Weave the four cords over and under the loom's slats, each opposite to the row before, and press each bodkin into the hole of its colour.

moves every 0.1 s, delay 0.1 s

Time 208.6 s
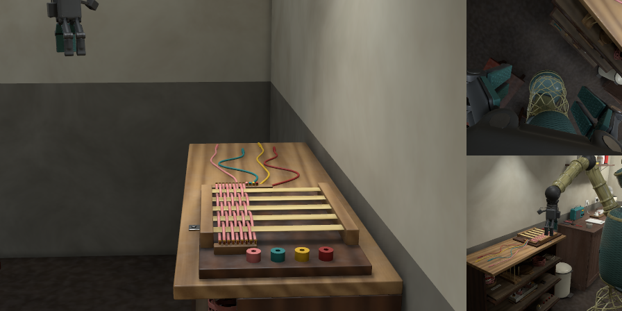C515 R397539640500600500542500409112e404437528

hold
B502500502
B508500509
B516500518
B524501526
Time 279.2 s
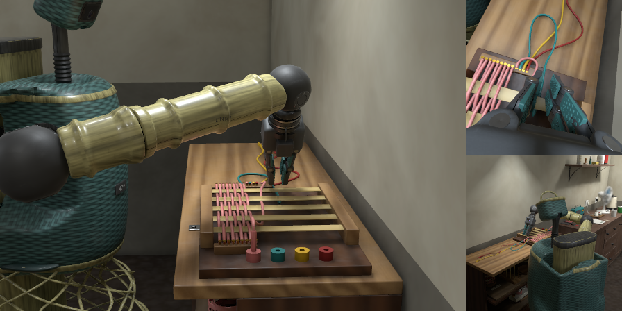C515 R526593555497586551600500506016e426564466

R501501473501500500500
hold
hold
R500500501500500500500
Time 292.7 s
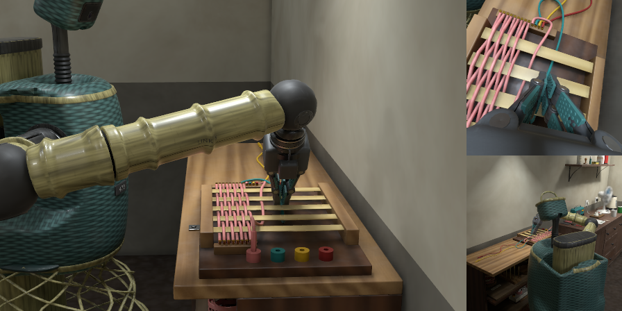C515 R526598531498586551600500505004e416569461

hold
hold
hold
R500498500
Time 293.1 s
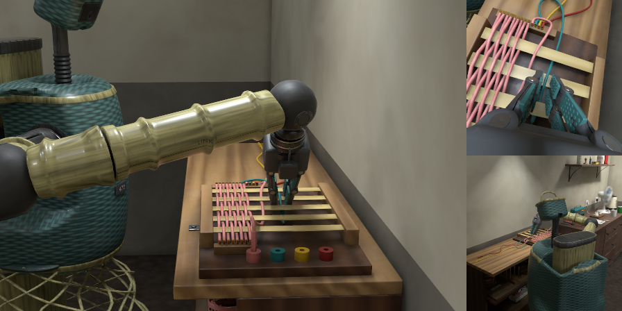C515 R526598531498586551600500505016e416569461

R499490497
R499483492501500500500
R499487477502500500500
R501497464e492508496
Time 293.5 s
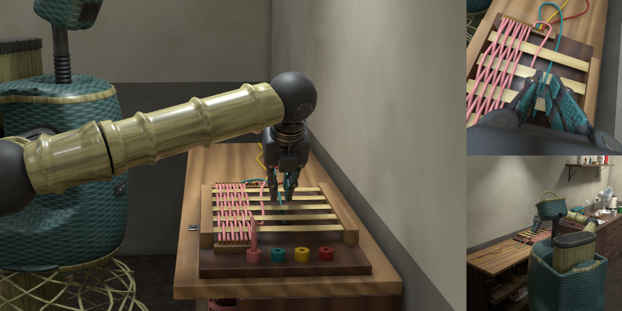C515 R525594528498586552600500505016e415568461

R501507470e496508497
R501513486e497505498
R500512498e499504499
R500510501
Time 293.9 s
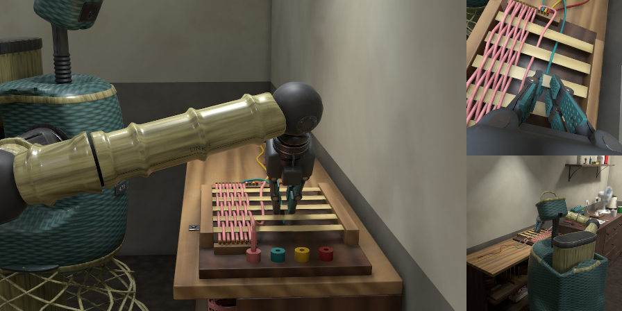C515 R526597518497585553600500505016e413571460

R500507500503500500500
R500503501509500501500
R500501502513500501500
R500502503513500500500
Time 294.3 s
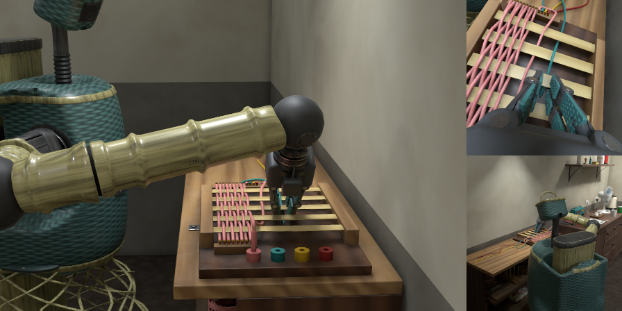C515 R526600518497580560600500505016e412573459

R500503506509500500500
R500505508505500500500
hold
hold
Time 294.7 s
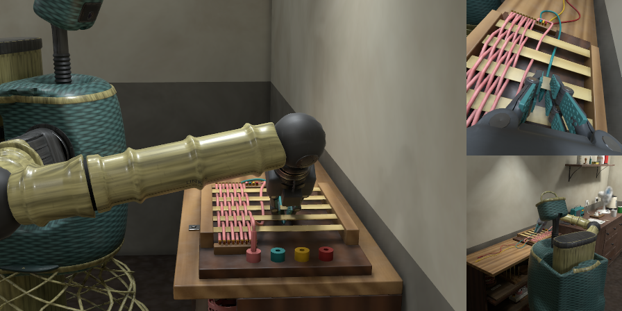C515 R526600519497572569600500505016e411577458

R500503504500500500492
R500502503500500500492
R500502502500499500492
R500501502500499500492
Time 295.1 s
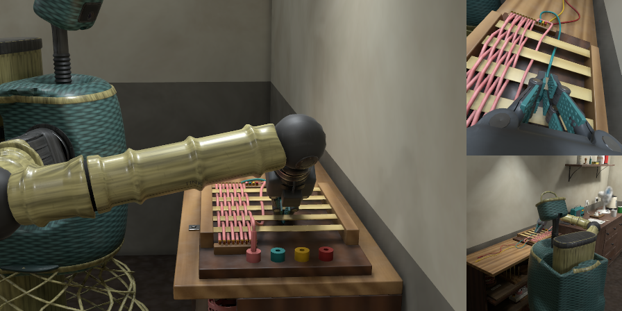C515 R526601519496572569600500505008e411577458

hold
R500501502
R500497498
R500494495498500499500
R501492495494500499500
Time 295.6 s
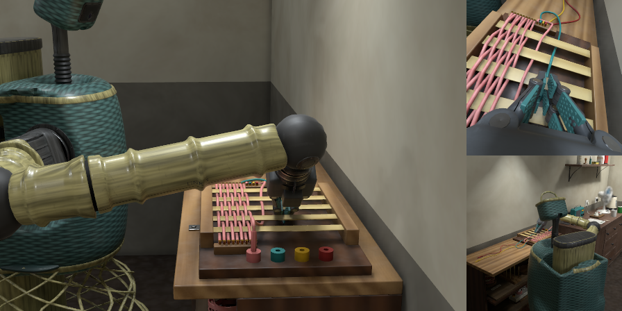C515 R526601519496572569600501505007e411577458

R500494500490500499500
R500496506486500500500e506490503
R500497508484500500500
R500499508483500499500
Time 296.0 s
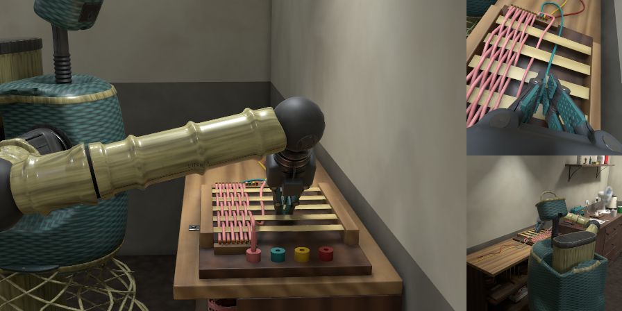C515 R526598518497581559600500505007e412573459

R500499506482500499500
R499500504483500500500
R500500503486500500500
R500499501489500499500
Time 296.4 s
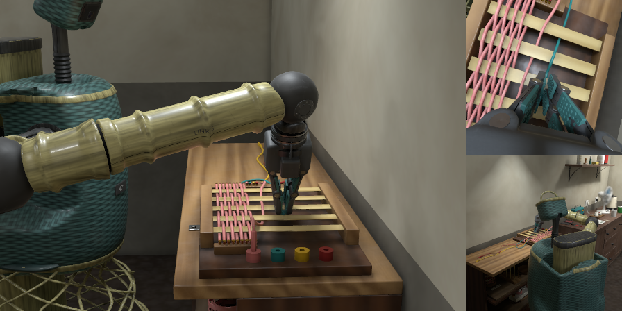C515 R526598520498593536600500505007e415566462

R500498499490500499500
R500497498491500500500
R500496497492500500500
R500496494494500500500
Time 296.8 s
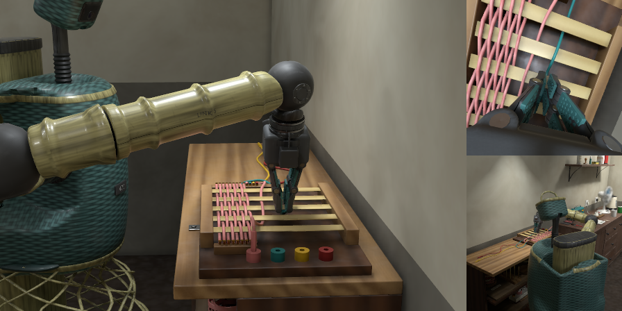C515 R526597520499598521600500505007e417562463

R500494491
R501493489502500500500e497504498
R501493488506500500500e495509496
R499494486511500500500
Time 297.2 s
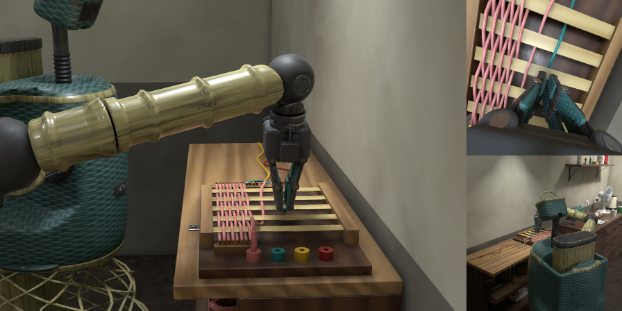C515 R526595516499598517600500505007e416561464

R497495485515500501500
R497498486517500501500
R498502488517500501500
R498503491517500500500
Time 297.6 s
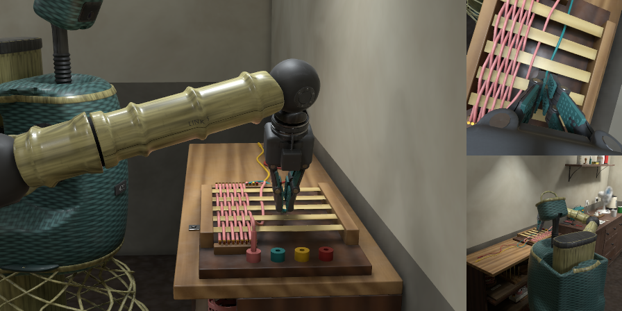C515 R525593510498593537600500505007e412566461

R499503493515500500500
R500503496511500500500
R501502499506500500500
R500501501502500500500
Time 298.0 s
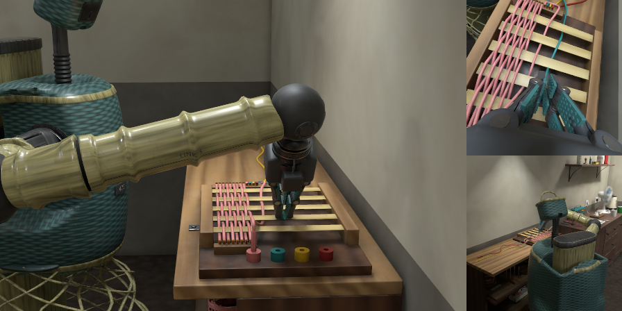C515 R525594506497582557600500505007e409572459

R500500501
hold
hold
R500500500500500500511
hold
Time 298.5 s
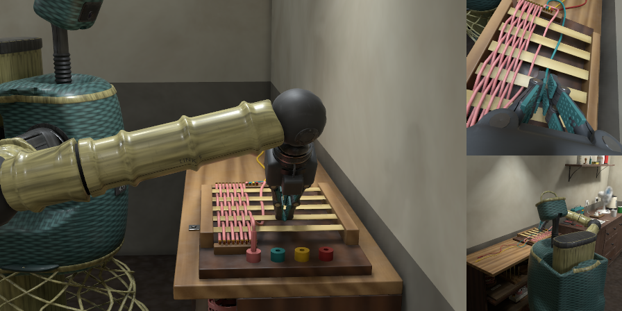C515 R525595506497581559600500505007e409572459

hold
R500499501
R500496504496500500500
R500492509488500500500
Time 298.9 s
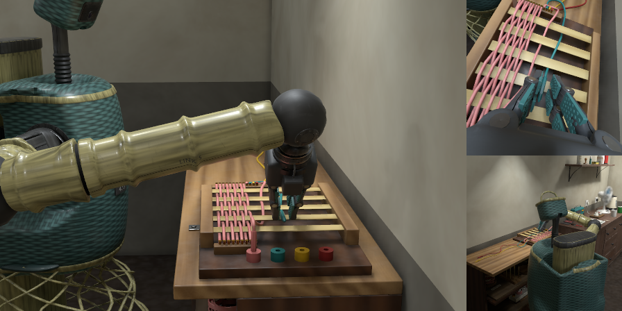C515 R525595506497581558600500505018e409572459

R499489515483500500500e508485505
R499490521482500499500
R499494517486500499500
R499497508493500500500
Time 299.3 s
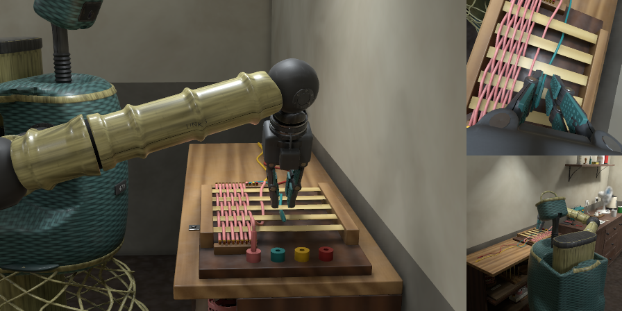C515 R525591513498593537600500505018e412566461

hold
hold
hold
hold
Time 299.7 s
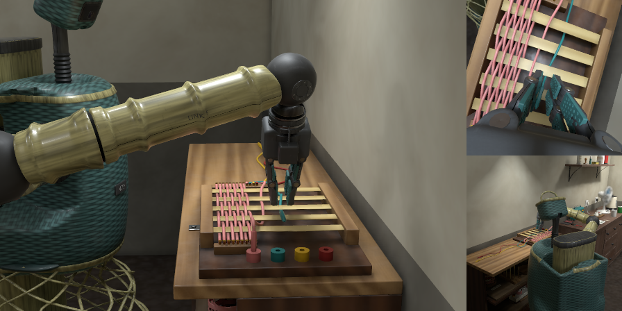C515 R524591514498594534600500505018e413564461

R501505508497501500500
R501511514493502500500
R500514514493501500500
R499514510496501500500
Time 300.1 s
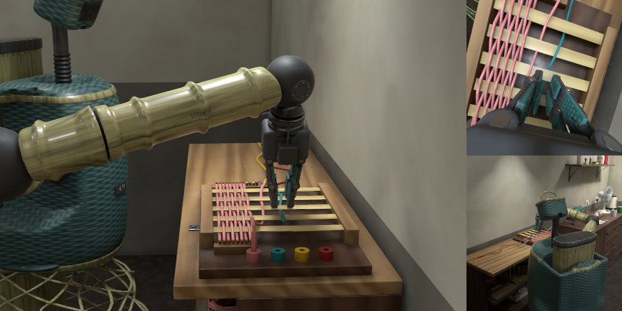C515 R525594518499596528600500503018e414563462

R500510504
hold
R500499501
hold
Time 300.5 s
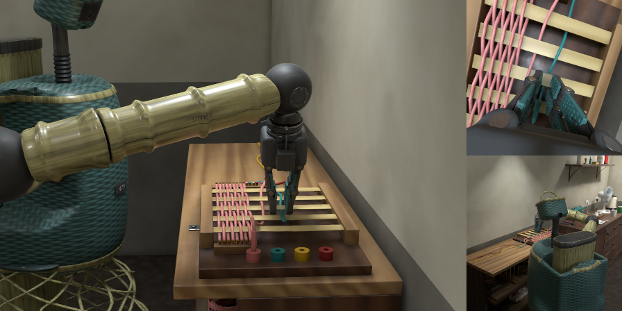C515 R524597519499597526600500503018e414563462

hold
hold
R500500501500500500482
hold
hold
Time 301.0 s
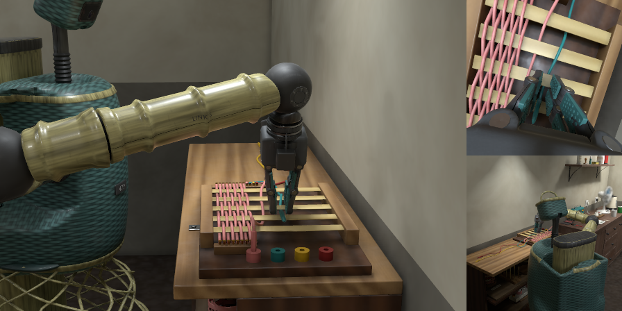C515 R524597519499597526600500503013e414563462

hold
R500498500502500500500
R500495499507499500500
R499493499511498500500
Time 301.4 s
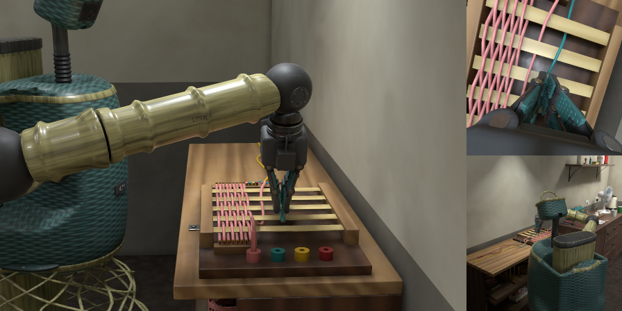C515 R525597519499596529600500503004e414563462

R499492499512498500500
R500493498511499500500
R500496498510499501500e498511497
R500498498510500501500
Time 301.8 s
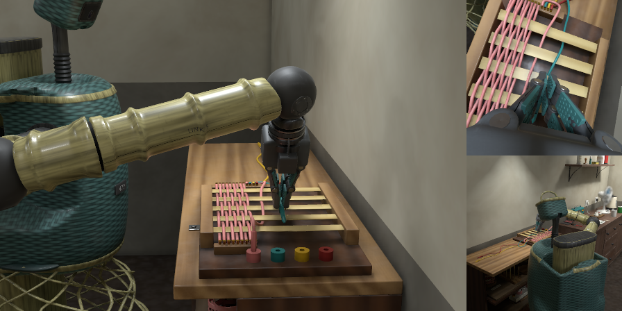C515 R524594518498589545600500505004e412566461

R500498498510500500500
R500497498509500500500
R500497497509500500500
R500498497510500500500
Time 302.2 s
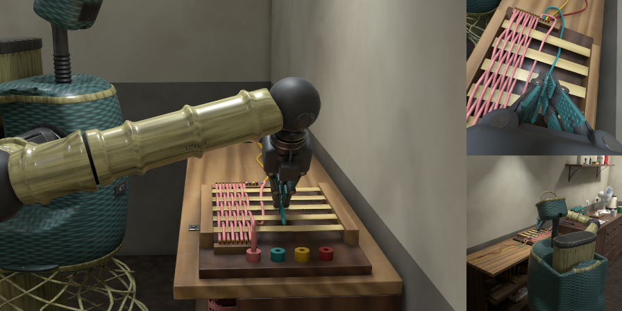C515 R524593517497582557600500505004e411570460

R500498497510500501500
R501497495511500501500
R501497492515500500500
R500499489513500500500
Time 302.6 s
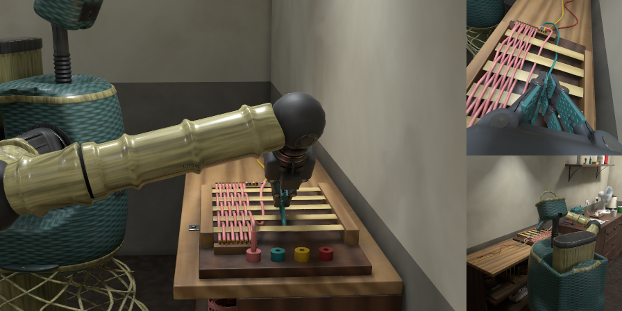C515 R525592515496571570600500505004e410574459

R500503487507500500500
R501506489499500500500
R500506491492500500500
R500506492487500500500
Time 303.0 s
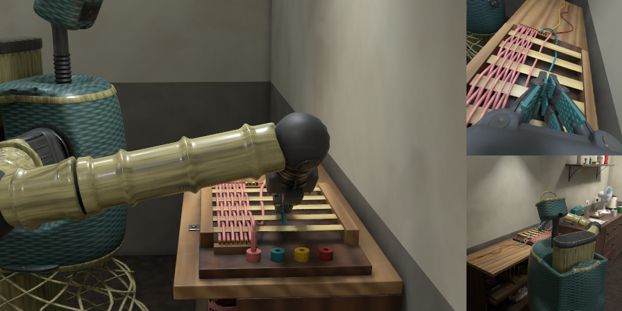C515 R525594509496566575600500505004e409577458

R500506492485500500500e503493502
R501507492484500499500e503493502
R501509492483500499500e502491502
R500507494486500500500e500494501
